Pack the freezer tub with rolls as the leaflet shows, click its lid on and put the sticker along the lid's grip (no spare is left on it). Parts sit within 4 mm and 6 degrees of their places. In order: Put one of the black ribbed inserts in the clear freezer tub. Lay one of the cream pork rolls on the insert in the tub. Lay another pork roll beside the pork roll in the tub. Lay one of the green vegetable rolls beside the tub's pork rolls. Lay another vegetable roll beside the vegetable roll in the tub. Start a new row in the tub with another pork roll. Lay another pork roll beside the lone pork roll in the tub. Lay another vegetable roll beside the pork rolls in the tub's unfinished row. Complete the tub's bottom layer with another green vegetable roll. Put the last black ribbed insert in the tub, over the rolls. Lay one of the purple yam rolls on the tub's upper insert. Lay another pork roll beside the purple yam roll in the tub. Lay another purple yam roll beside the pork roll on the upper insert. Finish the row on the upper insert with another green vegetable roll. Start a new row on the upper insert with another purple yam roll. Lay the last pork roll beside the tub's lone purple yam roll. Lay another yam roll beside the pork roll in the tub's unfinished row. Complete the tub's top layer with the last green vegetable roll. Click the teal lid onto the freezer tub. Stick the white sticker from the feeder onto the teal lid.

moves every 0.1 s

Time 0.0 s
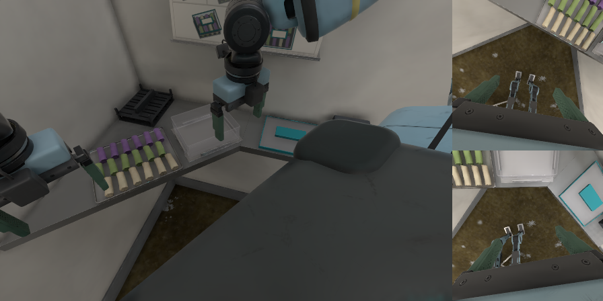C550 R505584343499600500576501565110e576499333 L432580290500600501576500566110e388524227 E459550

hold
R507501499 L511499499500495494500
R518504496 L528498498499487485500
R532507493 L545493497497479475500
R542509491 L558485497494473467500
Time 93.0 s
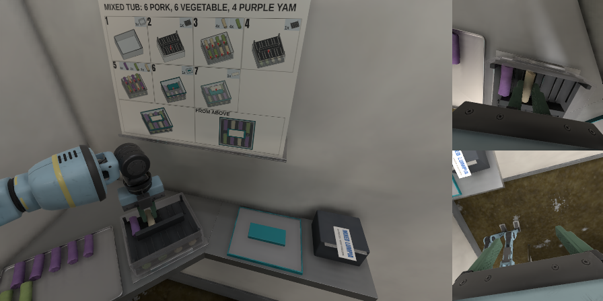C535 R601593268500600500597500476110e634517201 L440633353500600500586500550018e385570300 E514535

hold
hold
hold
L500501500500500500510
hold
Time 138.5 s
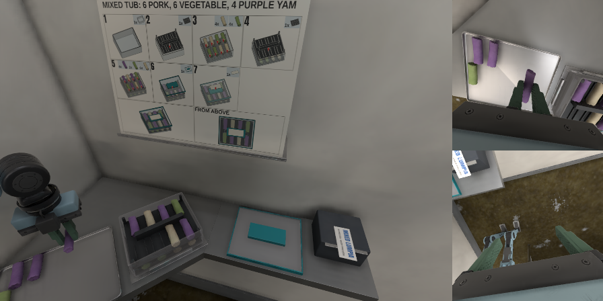C535 R601593267500600500597500476110e634517201 L401622329499600500586500550017e358554267 E514535

L554499505500500500509
L554499505
L553501505
L554500506500500499500
L553500505
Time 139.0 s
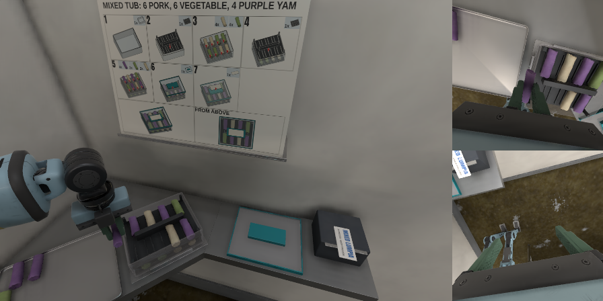C535 R601593267500600500597500476110e634517201 L430622332500600500586500550018e369564285 E514535

L551502504e532514532
L547505504
L536512504
L518523502
L504526500
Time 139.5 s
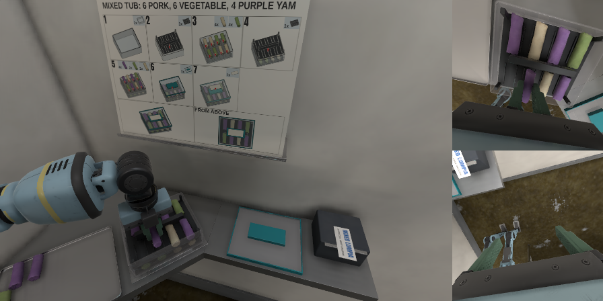C535 R601593267500600500597500476110e634517201 L450627334500600499586500551018e383572297 E514535

L499522499
L500514499
hold
hold
hold
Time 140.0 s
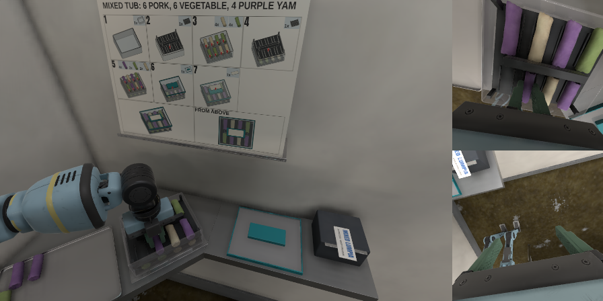C535 R601593267500600500597500476110e634517201 L451634334500600500586500551018e383574297 E514535

hold
L500500500500500500510
hold
hold
hold
L500493500
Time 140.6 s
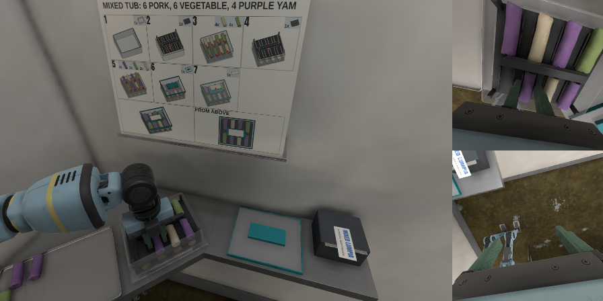C535 R601593267500600500597500476110e634517201 L451634334500600500586500551028e383574297 E514535

L500481501
L491473498
L477472491
L463480484
L454491481
